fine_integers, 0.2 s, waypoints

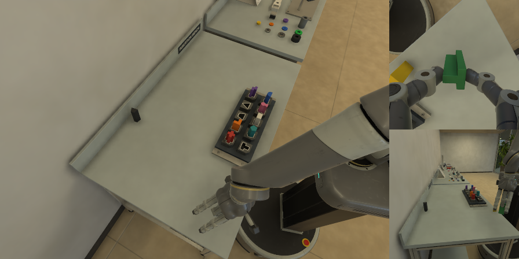R 425 229 162, 1 1 -100, 85 53 1, 26, tips 0 -26 175, 30 110 169, 0 23 177, -30 109 170. Base. Camera 537 410 927, 7 -52 -85, -98 -19 3
42524,22856,16191,15151,27502,129,2608,0,-2608,17531,3034,10965,16911,0,2330,17732,-3034,10894,16958,0,0,0

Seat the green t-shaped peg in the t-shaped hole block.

42035,17181,16479,17400,26188,-54,1111,0,-1176,17042,3034,10665,17111,0,311,16999,-3034,10594,17158,-5,0,-1
